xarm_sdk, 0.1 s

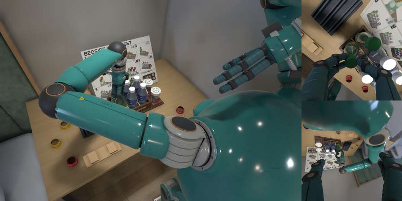R 107 92 525, 33 54 -78, -59 76 28, 126, tips 0 -75 146, 12 74 147, -12 74 147. L 453 274 174, 1 0 -100, 82 -58 1, 20, tips 0 19 144, 12 -18 146, -12 -19 146. Base. Camera -110 411 775, 58 -32 -75, -39 -92 9
right.set_servo_cartesian([107.0, 91.7, 525.1, 160.2, 34.4, -153.6])
right.set_gripper_position(850)
right.move_thumb(0.0, -74.9, 145.6)
right.move_index(11.5, 73.7, 146.7)
right.move_middle(-11.5, 73.7, 146.7)
left.set_servo_cartesian([453.3, 273.8, 174.1, 179.6, -0.1, 54.8])
left.set_gripper_position(134)
left.move_thumb(0.0, 18.7, 144.4)
left.move_index(11.5, -17.5, 145.6)
left.move_middle(-11.5, -18.9, 145.8)
base.move(0.0, 0.0, 0.0)

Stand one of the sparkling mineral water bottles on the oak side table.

right.set_servo_cartesian([106.8, 91.6, 525.2, 160.2, 34.4, -153.6])
right.move_index(11.5, 73.6, 146.8)
right.move_middle(-11.5, 73.6, 146.8)
left.set_servo_cartesian([453.2, 273.7, 196.1, 179.7, 0.1, 54.6])
left.set_gripper_position(33)
left.move_thumb(0.0, 0.8, 137.1)
left.move_index(11.5, -3.0, 140.4)
left.move_middle(-11.5, -4.3, 140.7)
base.move(-0.2, 0.1, 0.0)
